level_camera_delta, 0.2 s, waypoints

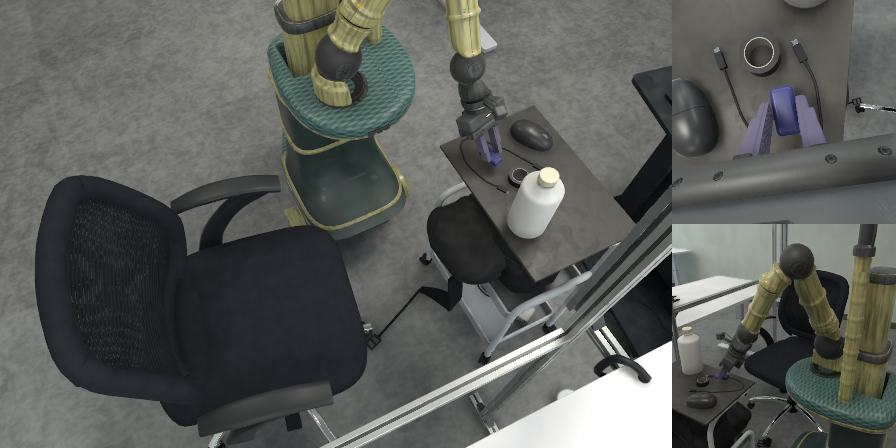R 292 1059 759, 32 85 -41, -77 -2 -64, 27. Camera 1813, -6 88 48, 100 7 0

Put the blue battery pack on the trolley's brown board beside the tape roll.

R502519502500500500473
